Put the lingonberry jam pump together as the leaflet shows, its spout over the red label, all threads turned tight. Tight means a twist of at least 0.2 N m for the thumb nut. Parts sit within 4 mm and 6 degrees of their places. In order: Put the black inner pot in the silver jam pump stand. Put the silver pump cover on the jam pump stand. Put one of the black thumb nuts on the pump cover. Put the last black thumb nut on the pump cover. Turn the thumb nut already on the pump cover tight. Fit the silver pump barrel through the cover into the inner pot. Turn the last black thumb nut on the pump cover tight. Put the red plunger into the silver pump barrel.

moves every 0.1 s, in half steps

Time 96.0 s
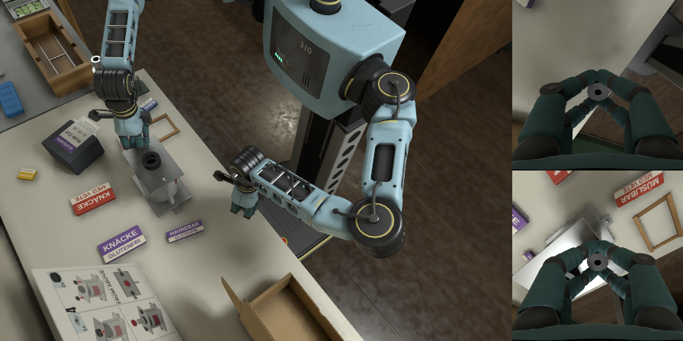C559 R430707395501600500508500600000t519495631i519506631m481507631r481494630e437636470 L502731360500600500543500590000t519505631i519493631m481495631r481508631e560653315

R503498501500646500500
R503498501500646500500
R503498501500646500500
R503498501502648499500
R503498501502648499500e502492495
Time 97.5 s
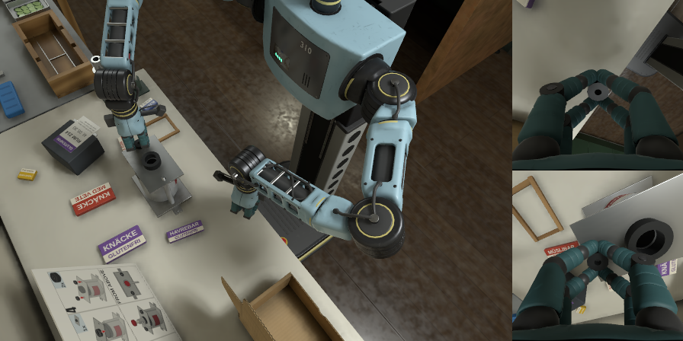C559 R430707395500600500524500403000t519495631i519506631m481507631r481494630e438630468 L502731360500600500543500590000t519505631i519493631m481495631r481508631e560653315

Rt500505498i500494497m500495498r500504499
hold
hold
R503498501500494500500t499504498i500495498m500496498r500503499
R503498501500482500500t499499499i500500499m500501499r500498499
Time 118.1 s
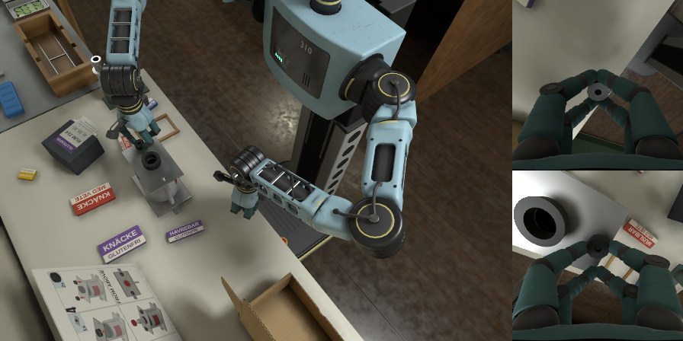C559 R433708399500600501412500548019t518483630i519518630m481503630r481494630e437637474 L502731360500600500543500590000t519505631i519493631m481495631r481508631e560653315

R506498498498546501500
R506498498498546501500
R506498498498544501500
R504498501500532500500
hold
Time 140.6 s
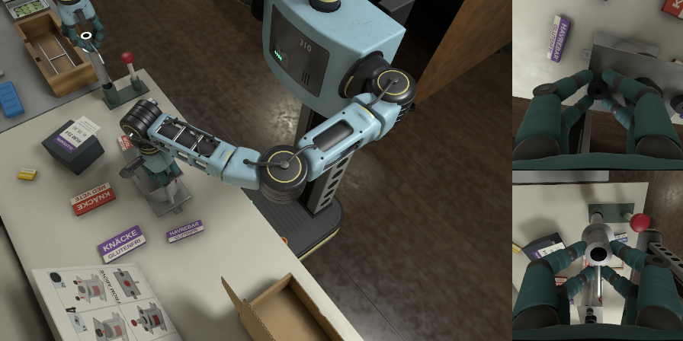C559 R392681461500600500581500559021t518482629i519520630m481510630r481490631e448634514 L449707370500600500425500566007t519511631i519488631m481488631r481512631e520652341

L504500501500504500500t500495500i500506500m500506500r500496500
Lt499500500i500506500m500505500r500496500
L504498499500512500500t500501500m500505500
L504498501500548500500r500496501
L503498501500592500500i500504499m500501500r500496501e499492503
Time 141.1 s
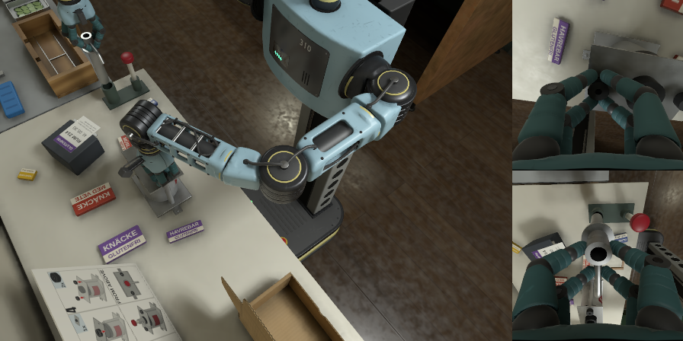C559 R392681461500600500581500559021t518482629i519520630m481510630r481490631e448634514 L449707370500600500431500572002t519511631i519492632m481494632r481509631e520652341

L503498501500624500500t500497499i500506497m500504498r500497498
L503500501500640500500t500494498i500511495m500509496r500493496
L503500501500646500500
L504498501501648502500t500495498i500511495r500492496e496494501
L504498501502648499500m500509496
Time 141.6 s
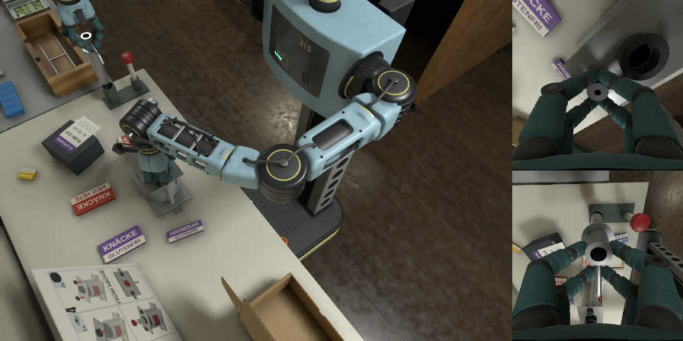C559 R392681461500600500581500559021t518482629i519520630m481510630r481490631e448634514 L448707370500600499518500598000t519507630i519494632m481495631r481508631e519651341

L504498501502646499500
L504498501500646500500e495494504
R504496501t500528486i501456469m501459467r501540467 L504498501500648500500
L504498501500648500500
L504498501502648499500e495492504
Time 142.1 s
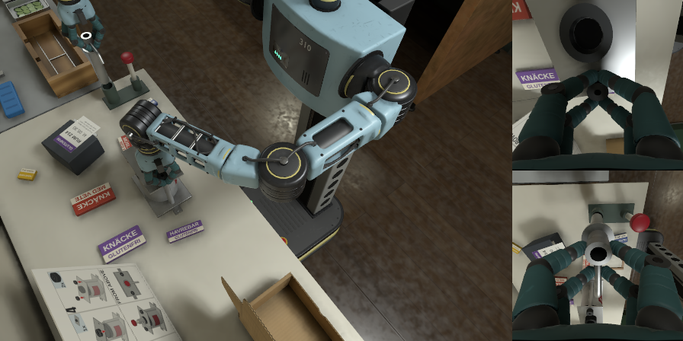C559 R392681461500600500581500559021t519482629i519520630m481510630r481490631e448634514 L448707370500600499594500534000t519507630i519494631m481496631r481508631e519650341

L504498501502648499500
L504498501502646499500
L504498501500646500500
L504498501500646500500
L506498500500648500500e495496504
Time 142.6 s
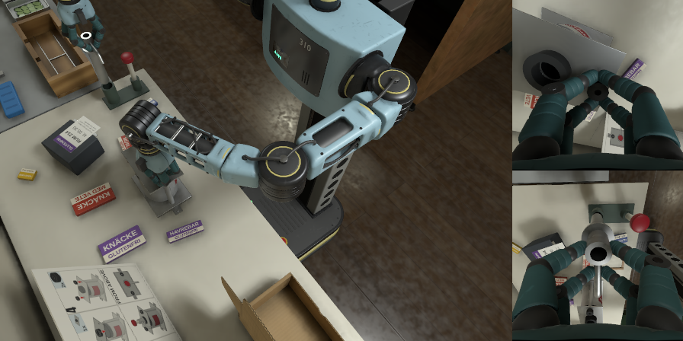C559 R392681461500600500581500559021t519482629i519520630m481510630r481490631e448634514 L448707370500600500577500437000t519507630i519494631m481496631r481508631e519649341

Ri501456469m501459467r501541467 L506498500500648500500
Ri501456469m501459467r501541467 L506498500500648500500
Ri501456469m501459467r501541467 L506498500500648500500e495496504
Ri501456469m501459467r501541467 L506498500500648500500
Ri501456469m501459467r501541467 L504498501500648500500
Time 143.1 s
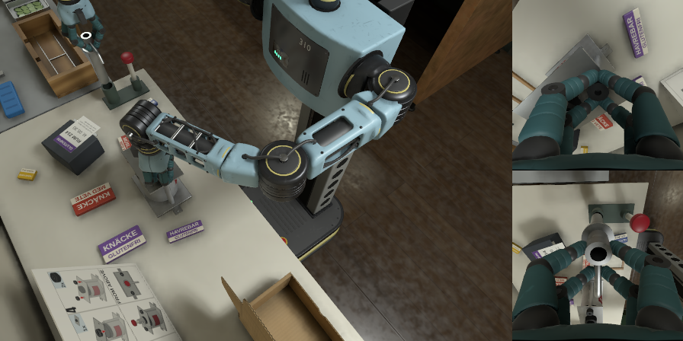C559 R392681461500600500581500559021t519482629i519520630m481510630r481490631e448634514 L448707370500600500484500401000t519507630i519494631m481496631r481508631e519649340

Ri501456469m501459467r501541467 L504498501500646500500e499492503
Ri501456469m501459467r501541467 L504498501500646500500
Ri501456469m501459467r501541467 L504498499500646500500
Ri501456469m501459467r501541467 L504498499500648500500
Ri501456469m501459467r501541467 L504498499500648500500
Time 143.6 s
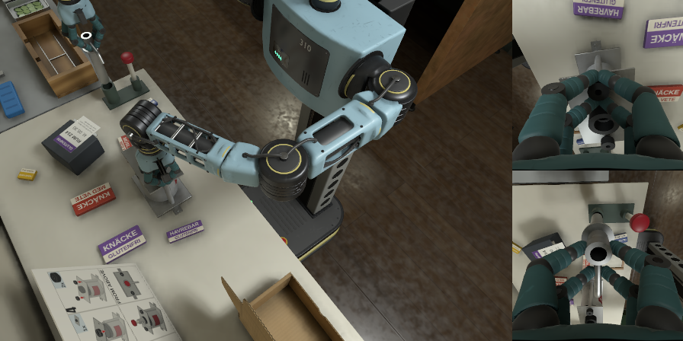C559 R392681461500600500581500559021t519482629i519520630m481510630r481490631e448634514 L448707370500600500407500464000t519507630i519495631m481496631r481508631e519648340

Ri501456469m501459467r501541467 L504498499500640500500e497496503
Ri501456469m501459467r501541467 L504498501500602500500
Ri501456468m501459467r501541466
Ri501456468m501459467r501541466
Ri501456468m501459467r501541467
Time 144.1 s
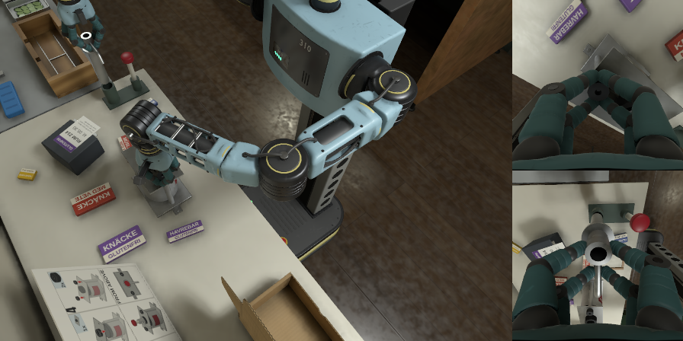C559 R392681461500600500581500559021t519482629i519519630m481510630r481490631e448634514 L449707370500600500404500527000t519507630i519495631m481496631r481508631e519647340

Ri501456469m501459467r501541467
Ri501456469m501459467r501541467
Ri501456469m501459467r501541467 L504498501500498500500t499498499i500508496m500506497r500493497
Ri501456468m501459467r501541466 L504498501500492500500t499502500i500501498m500499498r500498498
Ri501456468m501459467r501541466 L504498501500464500500t500506501i500494500m500492500r500504500
Ri501456468m501459467r501541467 L503498501500424500500t500507501i500491500m500490500r500506500
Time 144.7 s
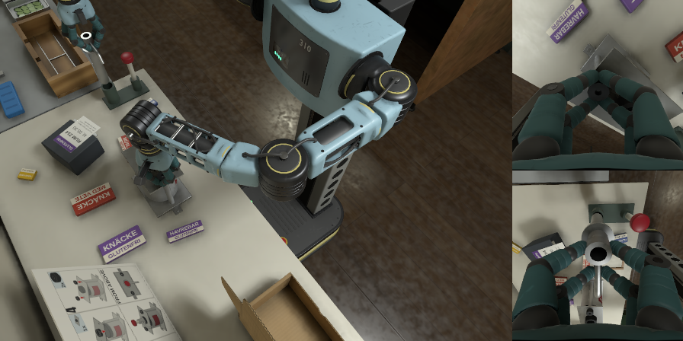C559 R392681461500600500581500559021t519482629i519519630m481510630r481490631e448634514 L449707370500600500403500522000t519509630i519494631m481494630r481509630e519648340

Ri501456468m501459467r501541467 L504496501500386500500t500507502i500490501m500490501
Ri501456468m501459467r501541467 L504498501500366500500t500504500i500491500r500505500e499498503
Ri501456468m501459467r501541466 L504498499498358501500t500501500i500497500m500497500r500502500
Ri501456468m501459467r501541466 L504498499498354501500
Ri502456468m501459467r501541467 L504498499498354501500
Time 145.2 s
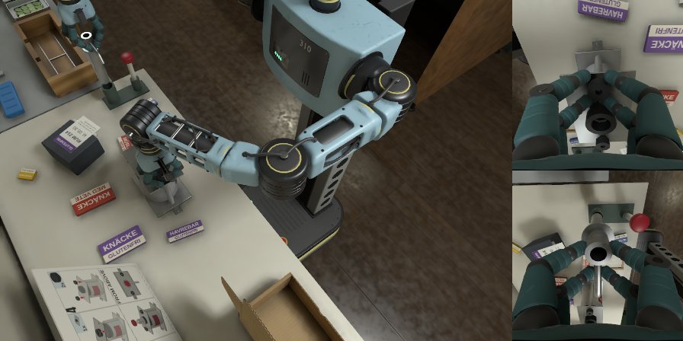C559 R392681461500600500581500559021t519482629i519519630m481510630r481490631e448635514 L449707370500600499421500438015t519515631i519484631m481485631r481515631e519648340

Ri502456468m501459467r501541467 L504498499501354502500i500501500
Ri502456468m501459467r501541467 L504498499501354502500e495500504
Ri502456468m502459467r502541467 L504498499500352500500
Ri502456468m502459467r502541467 L503500501500352500500
Ri502456468m502459467r502541467 L503500501500354500500
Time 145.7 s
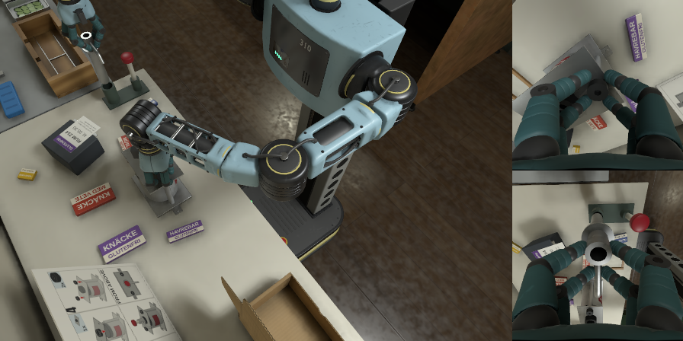C559 R392681461500600500581500559021t519482629i519519630m481510630r481490631e448634514 L449707370501600500513500401014t519515631i519485631m481485631r481515631e519648341

Ri502456468m502459467r502541467 L503500501500354500500
Ri502456468m502459467r502541467 L504498499500354500500e499502503
Ri502456468m502459467r502541467 L504498499500354500500
Ri502456468m502459467r502541467 L504498499498354501500
Ri502456468m502459467r502541467 L504498499498354501500
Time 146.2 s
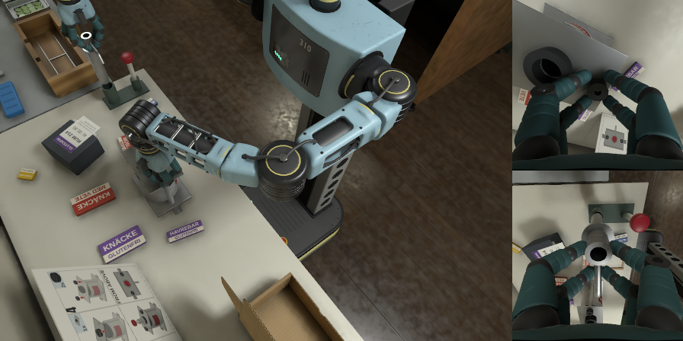C559 R392681461500600500581500559021t519482629i519519630m481510630r481490631e448634514 L448707370501600500592499461014t519515631i519485631m481485631r481515631e519649341

Ri502456468m502459467r502541467 L504498501499354503500e497504503
Ri502456468m502459467r502541467 L504498501501354502500
Ri502456468m502459467r502541467 L504498499501354502500
Ri502456468m502459467r502541467 L504500499500352500500e499502503
Ri502456468m502459467r502541467 L504500499500352500500
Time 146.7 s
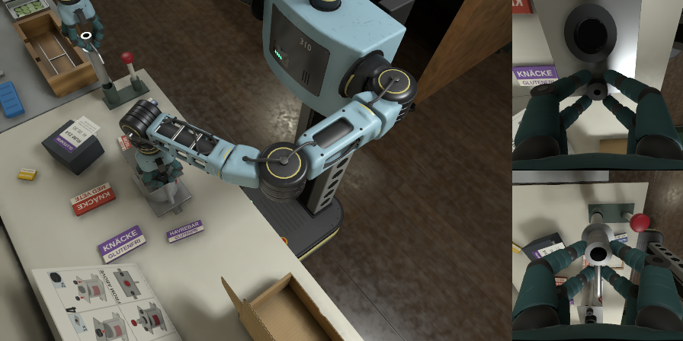C559 R392681461500600500581500559021t519482629i519519630m481510630r481490631e448634514 L448707370500600500581500559014t519515631i519485631m481485631r481515631e519650341

Ri502456468m502459467r502541467 L504498501498354501500
Ri502456468m502459467r502541467 L504498501498354501500
Ri502456468m502459467r502541467 L504498501498354501500e499506504
Rt499528486i502456468m502459467r502541467 L504498501501354502500
Ri502456468m502459467r502541467 L504498499501354502500e497504503
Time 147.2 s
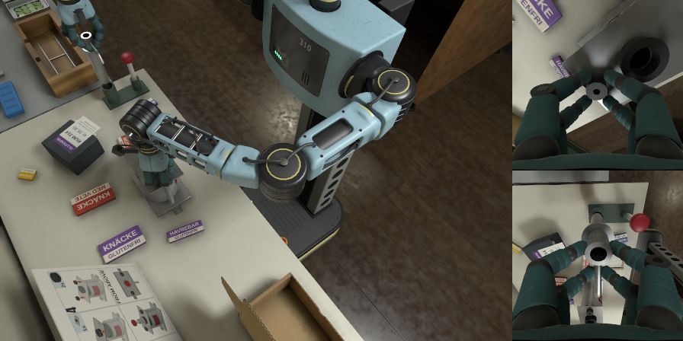C559 R392681461500600500581500559021t519482629i519519630m481510630r481490631e448634514 L448707370500600500490500600014t519515631i519485631m481485631r481515631e519651341

Ri502456468m502459467r502541467 L504498499500354500500
Ri502456468m502459467r502540467 L504498499500378500500
Ri502456468m502459467r502540467 L504500501500422500500
Ri502456468m502459467r502540467 L504500501
Ri502456468m502459467r502540467
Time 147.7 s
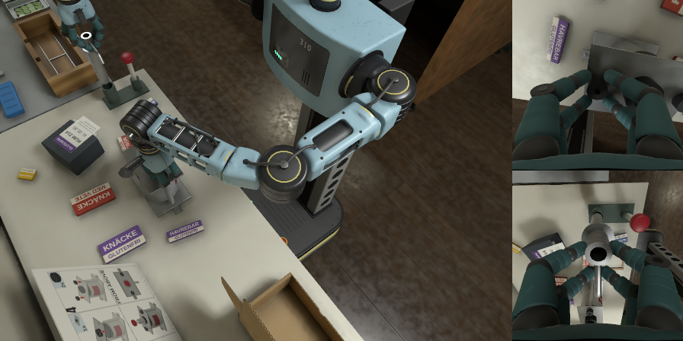C559 R392681461500600500581500559021t518482629i519519630m481510630r481490631e448634514 L448707370500600500426500567014t519515631i519485631m481485631r481515631e520653341

Ri502456468m502459467r502540467
Ri502456468m502459467r502540467
Ri502456468m502459467r502540467 Lt500495500i500505500m500505500r500496500
Ri502456468m502459467r502540467
Ri502456468m502459467r502540467 Lt500495500i500505500r500496500
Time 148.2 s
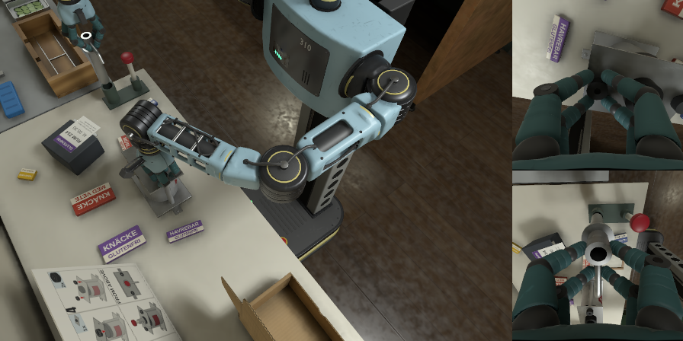C559 R392681461500600500581500559021t518482629i519519630m481510630r481490631e448634514 L448707370500600500425500566006t519511631i519488631m481489631r481512631e520653341

Ri502456468m502459467r502540467 L504498499500502500500t500495500i500505500m500505500r500496500
Ri502456468m502459467r502540467 Lt500495500i500501500m500505500r500496500
Ri502456468m502459467r502540467 L504498501500504500500t500495500r500496500
Ri502456468m502459467r502540467 L504498501500512500500t500496499m500505500r500496500
Ri502456468m502459467r502540467 L504498501500548500500t500498499i500502499m500502500e495492504
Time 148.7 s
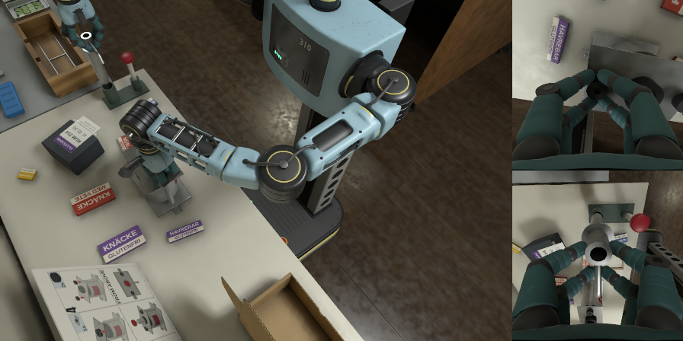C559 R392681461500600500581500559021t518482629i519519630m481510630r481490631e448634514 L448707370500600500428500569002t519507632i519489632m481493631r481508631e520653341

Ri502456468m502459467r502540467 L504500501500592500500t500496498i500507498m500505498r500496498
Ri502456468m502459467r502540467 L504500501501624502500t500494497i500510496m500508496r500493496
Ri502456468m502459467r502540467 L504498501501640502500i500510496m500508496r500492496
Ri502456468m502459467r502540467 L504498501501644502500e496494501
Ri502456468m502459467r502540467 L504498501500646500500
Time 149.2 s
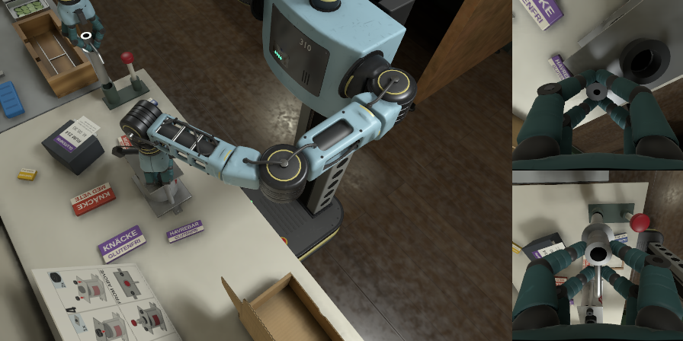C559 R392681461500600500581500559021t518482629i519519630m481510630r481490631e448634514 L448707370500600500507500600000t519504630i519492631m481495631r481507630e520652341

Ri502456468m502459467r502540467 L504498499500648500500
Ri502456468m502459467r502540467 L504498499500648500500e495492504
Ri502456468m502459467r502540467 L504498499500648500500
Ri502456468m501459467r502540467 L504498501500646500500
Ri502456468m501459467r501540467 L503498501502646499500
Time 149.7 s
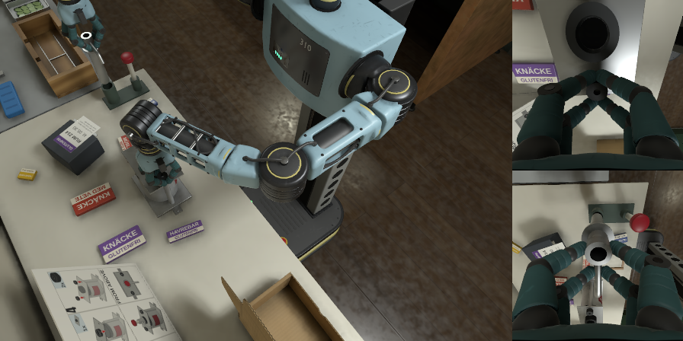C559 R392681461500600500581500559021t518482629i519519630m481510630r481490631e448634514 L449707370500600500590500544000t519504630i519492631m481495631r481507630e520650341

Ri501456468m501459467r501540467 L503498501502648499500e499490503
Ri501456468m501459467r501540467 L503498501502648499500
Ri501456468m501459467r501540467 L504498501500648500500
Ri501456468m501459467r501540467 L503498501500646500500
Ri501456468m501459467r501540467 L504498501500646500500
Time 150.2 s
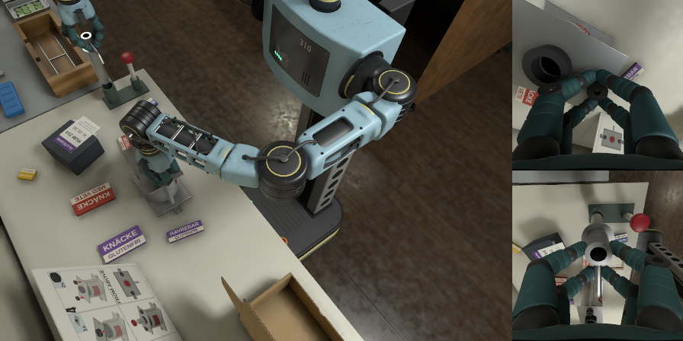C559 R392681461500600500581500559021t518482629i519519630m481510630r481490631e448634514 L448707370501600500584499445000t519505630i519492631m481495631r481507631e519649341

Ri501456468m501459467r501540467 L505498502500648500500e497496503
Ri501456468m501459467r501540467 L505498502502648499500
Ri501456468m501459467r501540467 L505498502502648499500
Ri501456468m501459467r501540467 L504498501500648500500
Ri501456468m501459467r501540467 L504498501500648500500e499492503
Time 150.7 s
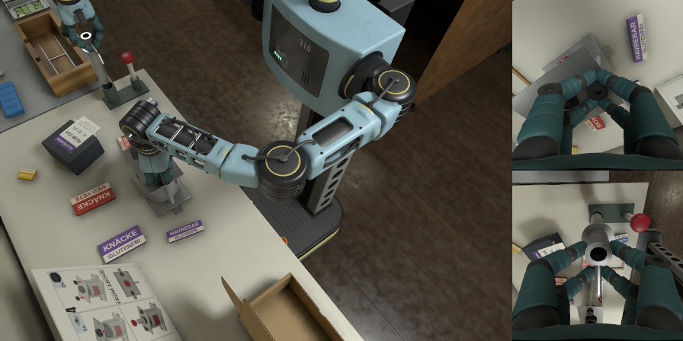C559 R392681461500600500581500559021t518482629i519519630m481510630r481490631e448634514 L448707370501600500495500400000t519505630i519492631m481495631r481507631e519649341

Ri501456468m501459467r501540467 L504498501500646500500
Ri501456468m501459467r501540467 L504498501500646500500
Ri501456468m501459467r501540467 L504498501500646500500
Ri501456468m501459467r501540467 L504498501500648500500
Ri501456468m501459467r501540467 L504498501500648500500e501498502
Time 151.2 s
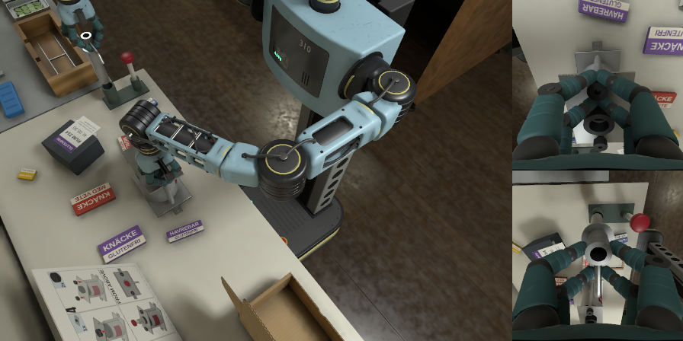C559 R392681461500600500581500559021t518482629i519519630m481510630r481490631e448635514 L448708370501600499411500454000t519505630i519492631m481495631r481507631e519648341

Ri501456468m501459467r501540467 L504498501500648500500
Ri501456468m501459467r501540467 L504498501500640500500
Ri501456468m501459467r501540467 L504498501500600500500
Ri501456468m501459467r501540467 L504498501500556500500
Ri501456468m501459467r501540467
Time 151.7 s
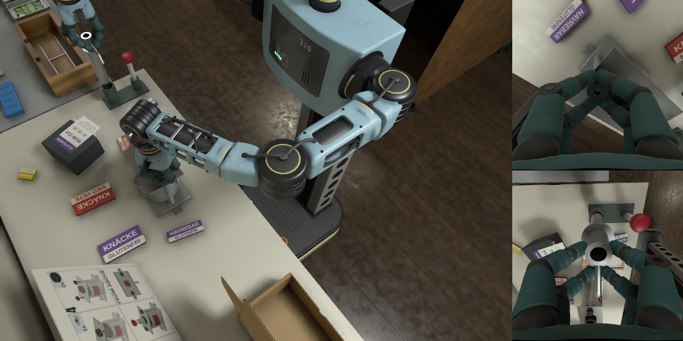C559 R392681461500600500581500559021t518482629i519519630m481510630r481490631e448634514 L448708370500600499403501526000t519505630i519492631m481495631r481507631e519648341

Ri501456468m501459467r501540467 Lt499497499i500505498m500504498r500495498
Ri501456468m501459467r501540467
Ri501456468m501459467r501540467
L504498501501498502500t499498499i500504498m500503498r500496498
L504498501501492502500t499503500i500500499m500498499r500501499
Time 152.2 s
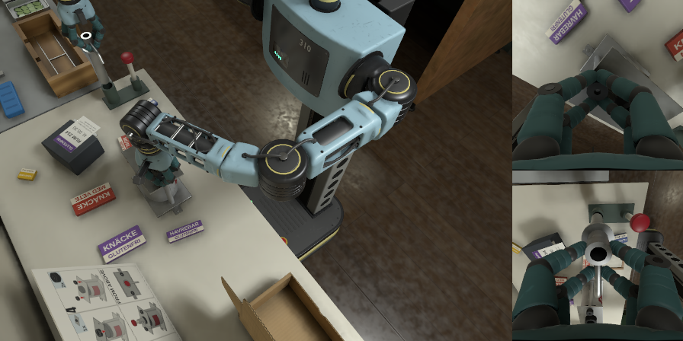C559 R392681461500600500581500559021t518482629i519519630m481510630r481490631e448634514 L448708370500600499404500527000t519505630i519492631m481494630r481507631e519648341

L504498501500464500500t499508500i500495500m500493500r500506500e499492503
L504498501500422500500t500509501i500494501m500491501r500507501
L504498501500386500500t500509501i500493501m500491501r500507501
L504498501500366500500t500507501r500504501
L504498499500358500500t500502500i500498500m500498500r500502500
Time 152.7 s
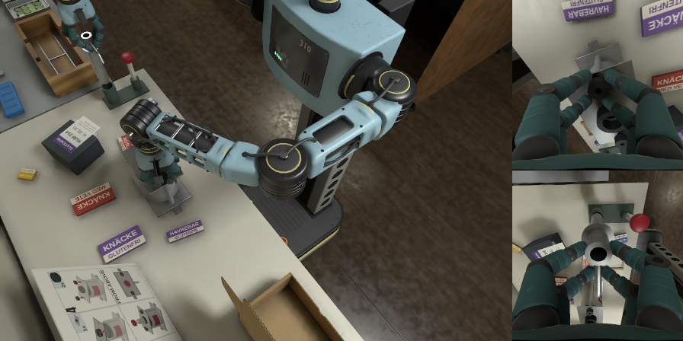C559 R392681462500600500581500559021t518482629i519519630m481510630r481490631e448635514 L448707371500600500407500464015t519516631i519485631m481485631r481514631e519648340

L504500499500354500500e496504506
L504500499500354500500t500498500
L504498499498354501500
L504498501498354501500e496500506
L504498501498354501500
